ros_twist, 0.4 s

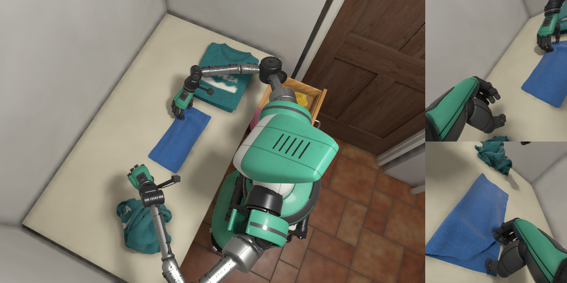R 494 -268 821, -1 1 -100, 37 93 1, 45, tips 15 17 124, 21 77 125, 4 77 125, -12 77 122, -27 79 109. L 511 128 989, 13 -9 -99, -76 63 -16, 32, tips 15 -23 124, 21 -70 126, 4 -70 125, -13 -71 121, -28 -73 109. Base. Camera 188 343 2187, 9 -34 -93, -95 -30 2

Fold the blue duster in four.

right_twist: {linear: {x: -0.003, y: 0.012, z: 0.070}, angular: {x: -0.02, y: 0.01, z: 0.04}}
right_gripper: {position: 0.045}
right_thumb: {thumb_x: 0.000, thumb_y: 0.000, thumb_z: 0.000}
right_index: {index_x: 0.000, index_y: -0.002, index_z: 0.000}
right_middle: {middle_x: 0.000, middle_y: 0.000, middle_z: 0.000}
right_ring: {ring_x: 0.000, ring_y: 0.000, ring_z: 0.000}
right_little: {little_x: 0.000, little_y: 0.000, little_z: 0.000}
left_twist: {linear: {x: 0.000, y: 0.000, z: 0.000}, angular: {x: 0.00, y: 0.00, z: 0.00}}
left_gripper: {position: 0.032}
left_thumb: {thumb_x: 0.000, thumb_y: 0.000, thumb_z: 0.000}
left_index: {index_x: 0.000, index_y: 0.000, index_z: 0.000}
left_middle: {middle_x: 0.000, middle_y: 0.000, middle_z: 0.000}
left_ring: {ring_x: 0.000, ring_y: 0.000, ring_z: 0.000}
left_little: {little_x: 0.000, little_y: 0.000, little_z: 0.000}
cmd_vel: {linear: {x: 0.000, y: 0.000}, angular: {z: 0.000}}
